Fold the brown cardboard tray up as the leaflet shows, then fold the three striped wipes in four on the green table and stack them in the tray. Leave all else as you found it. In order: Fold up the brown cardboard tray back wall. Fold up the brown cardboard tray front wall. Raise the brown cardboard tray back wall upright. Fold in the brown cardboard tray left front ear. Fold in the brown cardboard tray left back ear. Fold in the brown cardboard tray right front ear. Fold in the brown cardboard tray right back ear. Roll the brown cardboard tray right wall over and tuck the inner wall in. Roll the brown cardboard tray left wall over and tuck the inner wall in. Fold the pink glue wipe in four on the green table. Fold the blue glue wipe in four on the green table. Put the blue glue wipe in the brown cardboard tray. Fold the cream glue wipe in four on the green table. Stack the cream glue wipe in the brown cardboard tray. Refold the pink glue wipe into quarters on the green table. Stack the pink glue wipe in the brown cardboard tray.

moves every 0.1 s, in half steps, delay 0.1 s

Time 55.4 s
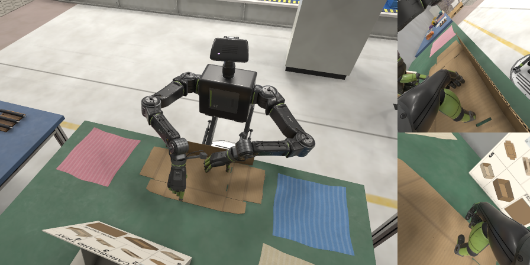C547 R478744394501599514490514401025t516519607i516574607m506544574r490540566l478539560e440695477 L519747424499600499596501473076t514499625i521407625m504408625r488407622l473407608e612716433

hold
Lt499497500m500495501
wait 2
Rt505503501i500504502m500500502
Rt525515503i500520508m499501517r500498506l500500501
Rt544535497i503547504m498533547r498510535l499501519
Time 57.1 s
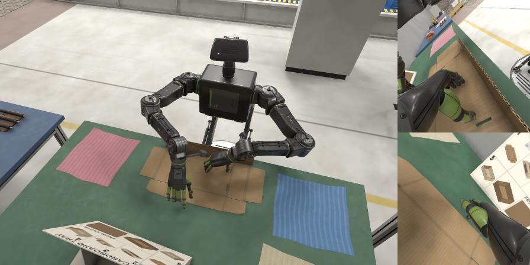C547 R478743394501599514493514401000t552591589i528626612m505568618r487580619l465591603e439694477 L519747424499600499596501473076t515499624i521407625m504407625r488407622l473407608e612716433

Rt490494502i500493503l508483460
Rt497498500i500496502m500500493l503500486
Rt499498500m500501495r500501496l501501495 Lt499497500
Rt500498500m500501496 L502526500m498495501
Rt500498500 L502530500
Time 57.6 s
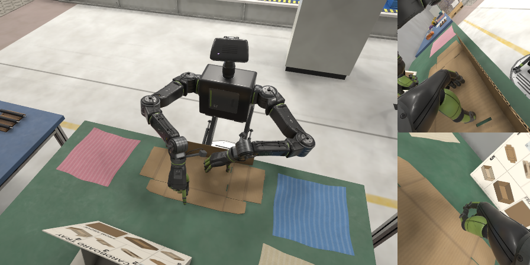C547 R478743394501599513493514401000t533580594i529610621m505540566r490537560l478537557e439694477 L519747424499600499596501473076t515499624i521407625m504408625r488407622l473407608e612716433

Rt500499500l500500499 L502532500
Rl500501499 L502534500
hold
L502536500
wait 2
Lt500496501
R500504500502498500500 Lt500495501
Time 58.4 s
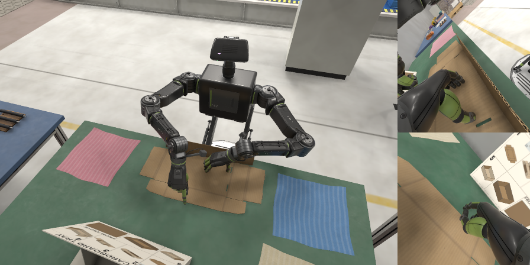C547 R478743394501599513493513401000t533578595i529610622m505540564r490538558l478538555e439694477 L519747425498600499596501473077t514500624i521407625m504408625r488407622l473407608e612716433

R500510500 Lm499494502
R500512500 Lt500495501
R500512502
R500512502 Lm500494502
R500510500 Lt500494501m500493502
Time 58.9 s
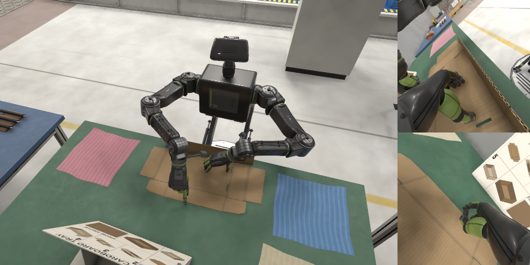C547 R478746395501599514494514401000t533578595i529610622m505540564r490538558l478538555e439695477 L519747425499600499596501473077t515500624i521407625m504408625r488407622l473407608e612716433

R498508498
R498506498
R498504498
R498504498 Lt500494501m499493502
R498506500
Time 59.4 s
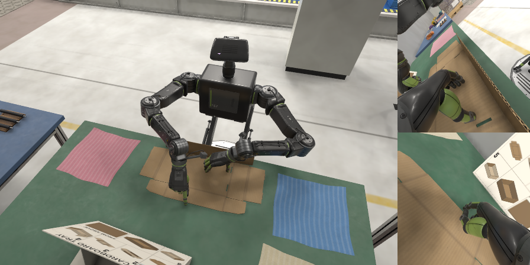C547 R478747395501599514494514401000t533578595i529610622m505540564r490538558l478538555e439696477 L519747424498600499596501473077t515499624i521407625m504408625r488407622l473407608e612716433

R498506500
R498504498
R498504498
R498506500 Lt500494501m499492502
R498500498
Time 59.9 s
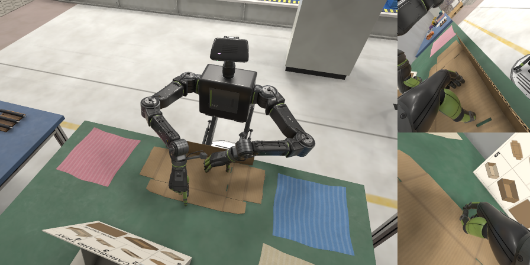C547 R478748395501599514494514401000t533578595i529610622m505540564r490538558l478538555e439697477 L519747424498600499596501473076t515499625i521407625m504408625r488407622l473407608e612716433

R498500498 Lm499492501
Lt500494500
Ri500500499
Lt501494500
hold
hold
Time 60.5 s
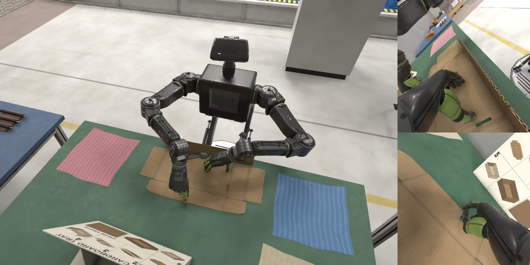C547 R478748395501599514494514401000t533578595i529610621m505540564r490538558l478538555e439697477 L519747424498600499596501473076t515499624i521407625m504407625r488407622l473407608e612716433

R499500504i500500501
R501500506
R501500506
R499502506
R499502506
R501502506
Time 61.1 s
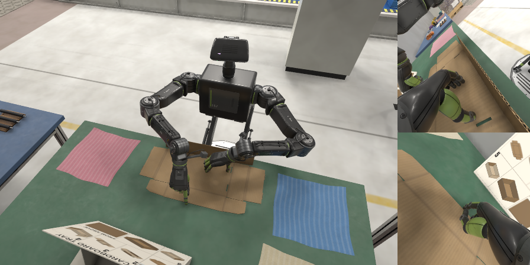C547 R479748397501599514494514401000t533578595i529610621m505540564r490538558l478538555e438697478 L519747424498600499596501473076t515499624i521407625m504407625r488407622l473407608e612716433

Ri500499500
R500502502
R500502502i500497501
R500500502i500496501
R500500502i500495502
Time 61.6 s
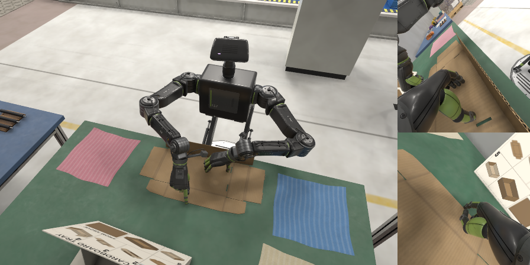C547 R479748398501599514494514401000t533578595i529613620m505540564r490538558l478538555e437697478 L519747424498600499596501473076t515499624i521407625m504407625r488407622l473407608e612716433

R500502502i500494502
Lt501494501
Ri500493502
Ri500493503
hold
R498502502 Lm498493501
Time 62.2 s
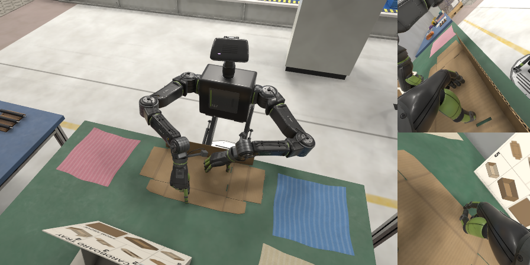C547 R479748398501599514494514401000t533578595i529612621m505540564r490538558l478538555e437696479 L519747424499600499596501473076t515499624i521407625m504407625r488407622l473407608e612716433

R498502502i501493502
R500500502
R500500502 Lm498492502
R500498502i500495502
R500496502
R500494502 Lt502493501
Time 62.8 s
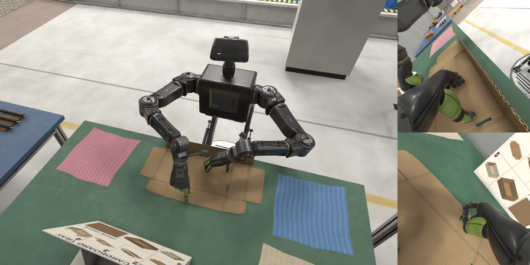C547 R479747399501599514494514401000t533578595i529609621m505540564r490538558l478538555e436696479 L519747424499600499596501473076t515499624i521407625m504408625r488407622l473407608e612716433

R498496502i500501500
R498496502i500504498
R498496502i500505498
R500496502
Lm499492501
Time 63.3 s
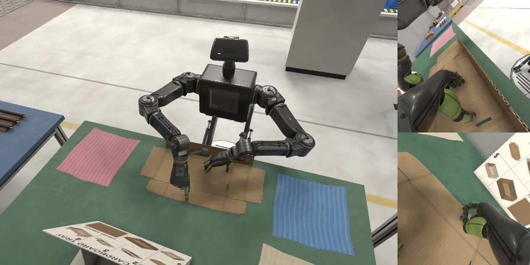C547 R480746400501599514494514401000t533578595i529608622m505540564r490538558l478538555e436695479 L519747424498600499596501473076t515499624i521407625m504408625r488407622l473407608e612716433

R498500500
hold
hold
R497500493500502500500 L502528502
R499500487498504500500 L503518505
R499500484498506500500 L504504511505500495500
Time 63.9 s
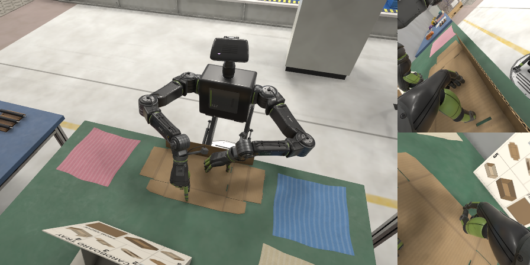C547 R479746399501599514493514401000t533578595i529610621m505540564r490538558l478538555e436695479 L519747424499600499596501473076t515498625i521407625m504407625r488407622l473407608e612716433

R498500481498508502500 L503488515
R498498481496508501500 L504476521t501501500m500496501
R501496484494508501500 L505468526500500498500t499505500m501503500
R501494484496508501500 L507474532t498506499m501507499
R500496482496508501500 L510482537
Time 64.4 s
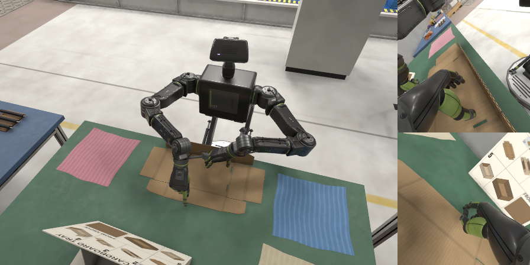C547 R479746393501599511486511402000t533578595i529610621m505540564r490538558l478538555e439695477 L520743429501600501596499473076t516496625i521407625m503402626r488407622l473407608e613714433

R498498479496510501500 L510486539
R500498482496508499500 L508484537
R501498486496506499500 L507486532
R498498489496506501500 L505490524
L503494513
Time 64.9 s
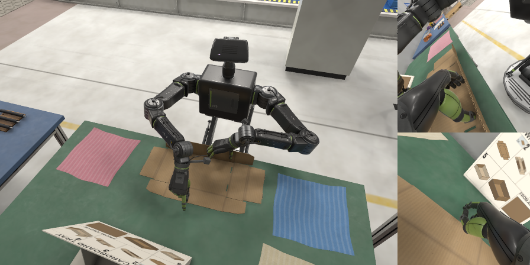C547 R479745388502600508479508403000t533578595i529610621m505540564r490538558l478538555e443696474 L523739438501600501596499473077t515499624i521407625m504407625r488407622l473407608e616712434

hold
hold
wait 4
R501496504
hold
hold
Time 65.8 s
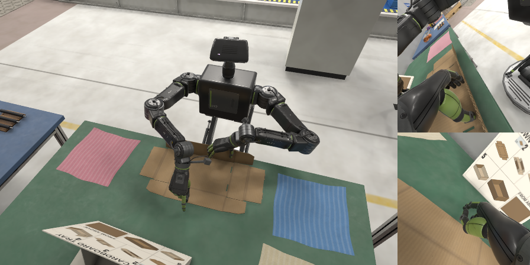C547 R479745388501600507478507403000t533578595i529610621m505540564r490538558l478538555e444696474 L523739439501600501596499473077t515499624i521407625m504407625r488407622l473407608e616712434

hold
Rt501501500i500502499
Rt509506497i499510495m500497515r500498504l500499501
Rt518513494i499523487m500521551r499503535l500498515
Rt520519487i498525483m499576558r495543562l493518543
Rt515520481i498519485m499611523r492601539l484564543
Rt506515484m499590492r493599509l479582518
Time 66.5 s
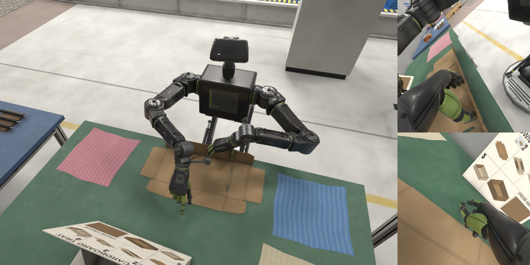C547 R479745388501600507478507403000t554592588i528634607m505581626r488554611l477542586e444696474 L523739439501600501596499473077t515499624i521407625m504407625r488407622l473407608e616712434

Rt499509488i499506493m500542480r497562483l487567489
Rt498504495i500501499l497525487
Rt502499500i499485509m500491505r501499500l501508493
Rt504496503i497460513m500468512r502480509l502494504
Rt502495506i497450506m500448507r503458509l505475509
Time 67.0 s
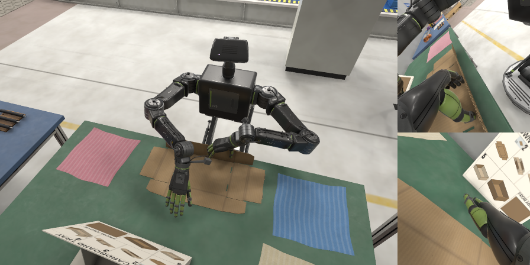C547 R480745388501600507478507403018t557604573i526631607m504642612r483636606l460619589e444696474 L523739439501600501596499473077t515499624i521407625m504407625r488407622l473407608e616712434

Rt504494505i498458495m500451497r503450500l507457505
Rt506495503i499479494m500471493r502462492l506460496
Ri500492497r501481492l503476493
Rt504498501i500497498m500495498
Rl501497498
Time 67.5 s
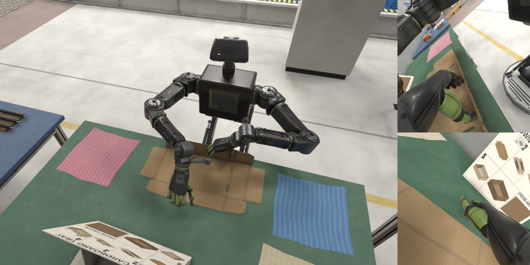C547 R479745388501600507478507403000t564597579i523582607m504587613r487579606l467570592e444696474 L523739439501600501596499473077t515499624i521407625m504407625r488407622l473407608e616712434

R498500502l501499499
L499494504
R500502502 L497490503
R500502502 L497486505498502502500
R499504504 L499484506
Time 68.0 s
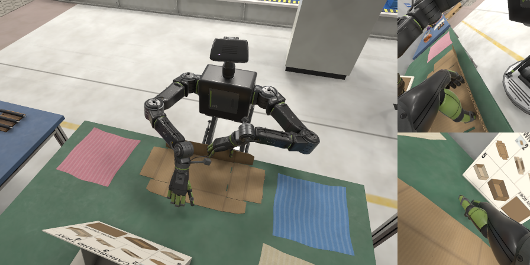C547 R479746388501600507478507403000t565596580i523580605m504584611r487578606l469569591e444696474 L523738439501600501596499473077t515499624i521407625m504407625r488407622l473407608e616712434

R499504504 L501484506
R500504502 L500486508
R502504502 L500490510
R502504502500502500500 L501494513498500502500e508488502
R500504502e502496500 L503498515e508492502
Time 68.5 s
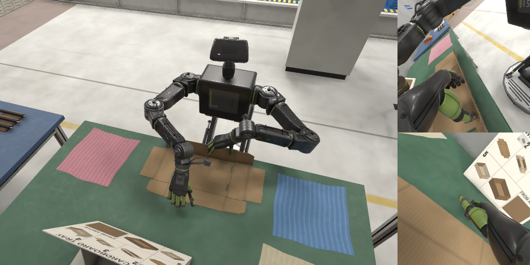C547 R479748388501600507478507403000t565596580i523580605m504584611r487578606l469569591e444697474 L523735441500600500596500472077t515499624i521408625m504407625r488407622l473407608e616710434

R500502502e502496498 L505500515
R500500502 L503502515i500500501
R499508504 L503508515
R500504502 L501508515
R500504502 L501508513i500501500
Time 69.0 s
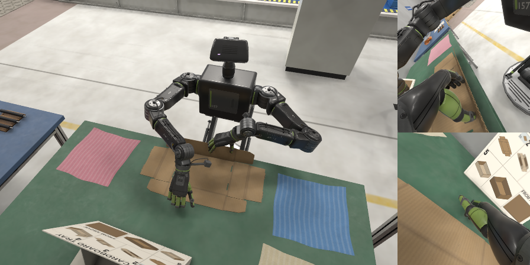C547 R479749388501600507477507403000t565596580i523580605m504584611r487578606l469569591e444697474 L524736444500600499596500472077t515499624i521407626m504407625r488407622l473407608e618709435

R500504502 L503508513
R500504502 L503508513
L502506509
R499500504 L501502506
hold
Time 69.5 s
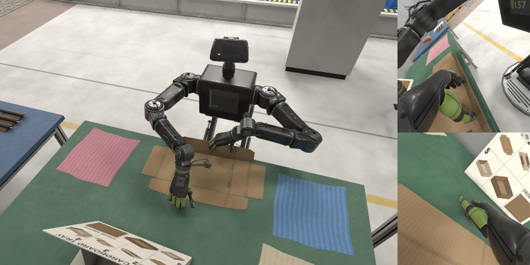C547 R480751388501600507477507403000t565596580i523580605m504584611r487578606l469569591e444698474 L525738446500600500596500472076t515499624i521408626m504407625r488407622l473407608e619711435

R500498502500502498500
hold
R500498502500500500500
R501496504
R505494507500498500500
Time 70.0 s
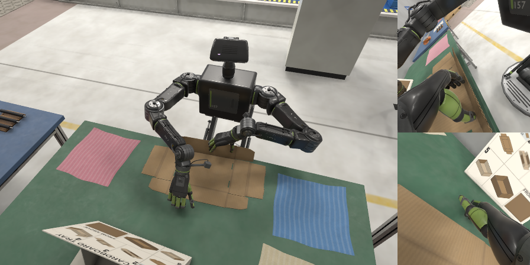C547 R480751388502600507476508403000t565596580i523580605m504584611r487578606l469569591e444698474 L525738447500600500596500472076t515499624i521408626m504407625r488407622l473407608e619711435

R504492509
R504494511498498500500
R503496513
R503496513 Li501500499
R501496513
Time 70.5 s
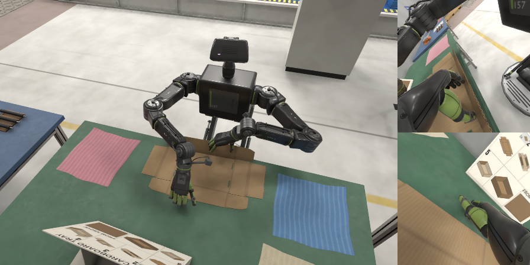C547 R481750390502600507478507403000t565596580i523580605m504584611r487578606l469569591e442697475 L525738447500600500596500472076t515499624i521408626m504407625r488407622l473407608e619711435

R503496513
R503496513 Li500499500
R503498513 Li500499501
R501498513
R501498513
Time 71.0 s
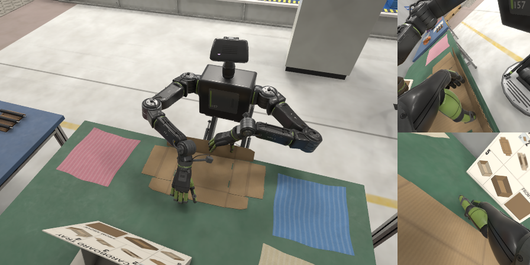C547 R482750393502600507478507403000t565596580i523580605m504584611r487578606l469569591e441697476 L525738447500600500596500472077t515499624i521407625m504407625r488407622l473407608e619711435

R501498513
R501498513
R503498515 Li500501500
R503498513
R503498513
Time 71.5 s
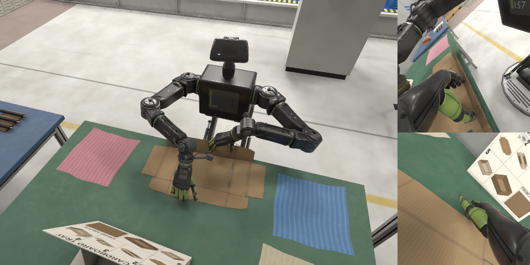C547 R483750396502600507478507403000t565596580i523580605m504584611r487578606l469569591e439697477 L525738447500600500596500472077t515499624i521407626m504407625r488407622l473407608e619711435

R501498513
R500500508
Li499500500
R500502502
R500504502
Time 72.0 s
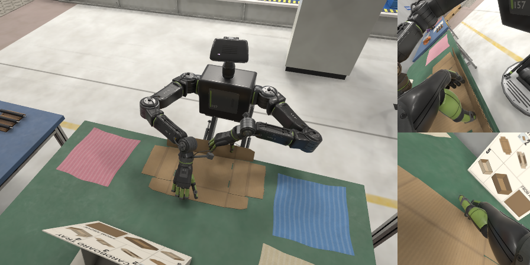C547 R483750398502600507478507403000t565596580i523580605m504584611r487578606l469569591e438697478 L525738447500600500596500472076t515499624i521408626m504407625r488407622l473407608e619711435

R500504502
R500502502 Li501500500
R500502502
R500502502
hold
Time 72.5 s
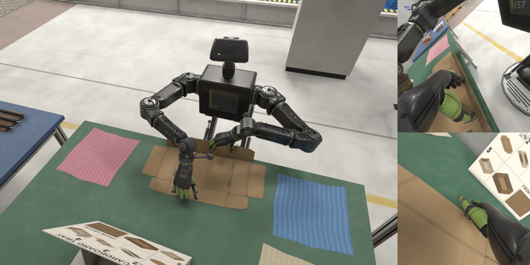C547 R483751398502600506478507403000t565596580i523580605m504583611r487578606l469569591e438697478 L525738447500600500596500472076t515499624i521408626m504407625r488407622l473407608e619711435

Rm501501500
R500498502
hold
hold
Rm500501501
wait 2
L501498504
L503498507500498500500
Rm500502501 L504496509
L504496511500498500500
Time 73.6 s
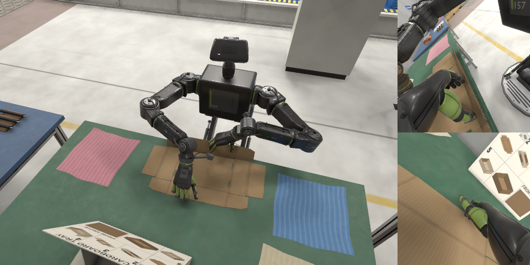C547 R483751398502600507478507403000t565596580i523580605m505584611r487578606l469569591e438697478 L525738447500600500596500473076t515499624i521408625m504407625r488407622l473407608e619711435

Rm499502501 L503498513
L503498513
L503498515
L503500515
L503502513
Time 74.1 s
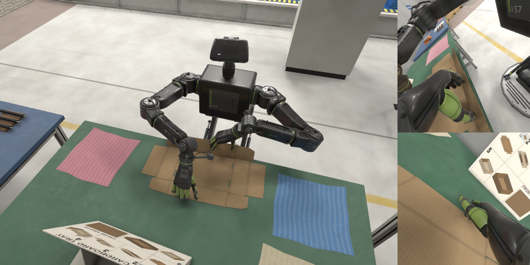C547 R483751398502600506478507403000t565596580i523580605m504584611r487578606l469569591e438697478 L526738450500600500597500474076t515499624i521408625m504407625r488407622l473407608e620710436

Rm500501500 L503504513
L502506511i501500499
L502506511
L500506508i502500500
L500504508
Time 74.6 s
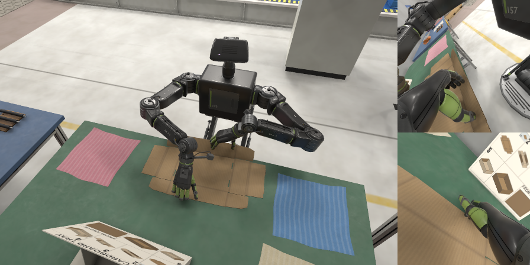C547 R483751398502600507478507403000t565596580i523580605m504584611r487578606l469569591e438697478 L527739453500600500597500474077t515499624i521407624m504407625r488407622l473407608e621711436

Rm501501501 Li501501501
hold
hold
R500498500
R501496496
R500494492502498502500
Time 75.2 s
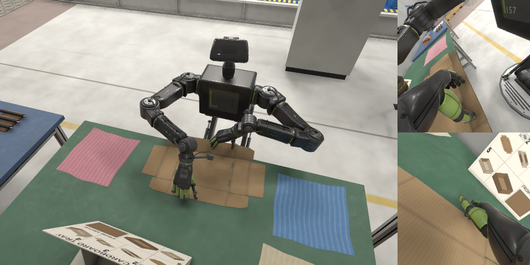C547 R483751398502600507478507403000t565596580i523580605m505584611r487578606l469569591e438697478 L527740453500600500597500474076t515499624i521408625m504407625r488407622l473407608e622711436

R498494489
R496494489m499499499
R496498489 Li500501500
R496500489
R496500489
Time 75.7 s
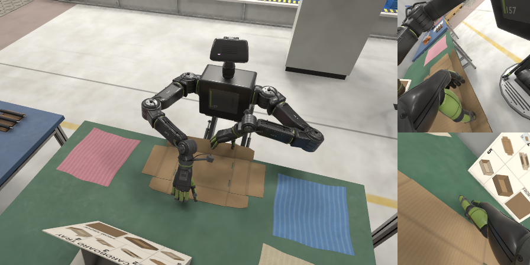C547 R482751394501600507478507403000t565596580i523580605m505584611r487578606l469569591e440698476 L527740453500600500597500474077t515499624i522407625m504407625r488407622l473407608e622711436

R496498491
R499498496
hold
hold
hold
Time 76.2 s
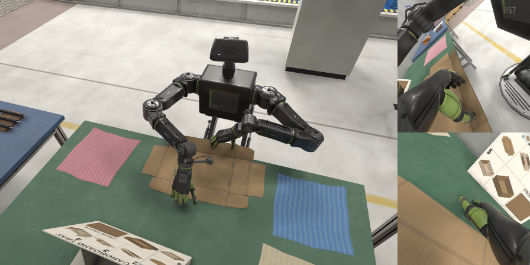C547 R482751392501600507478507403000t565596580i523580605m504584611r487578606l469569591e442698475 L527740453500600500597500474077t515499624i521408625m504407625r488407622l473407608e622711436

R498498502 L501502504i499501500
L501506506
L501508506
L501508506i500501500
L501508506
L500508508
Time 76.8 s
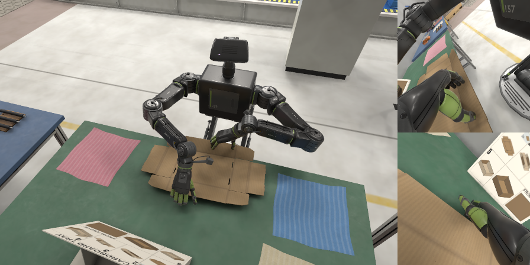C547 R482751392501600507478507403000t565596580i523580605m504584611r487578606l469569591e441698475 L527741454500600500597500474076t515499624i520408625m504407625r488407622l473407608e622712437

L500506508
L501506506i501501501
L501504504
hold
Li501501500
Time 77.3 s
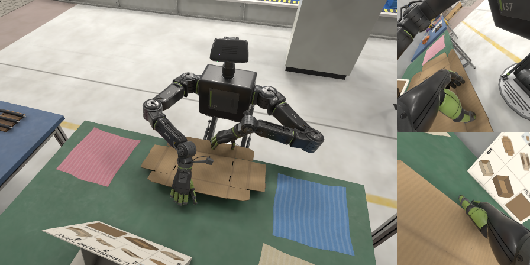C547 R482751392501600507478507403000t565596580i523580605m504584611r487578606l469569591e441698475 L528743455500600500597500474076t515499624i521408626m504407625r488407622l473407608e622713437

hold
Rl499494503
Rl501495503
Rl502495503
Rl503495503 Li501500500
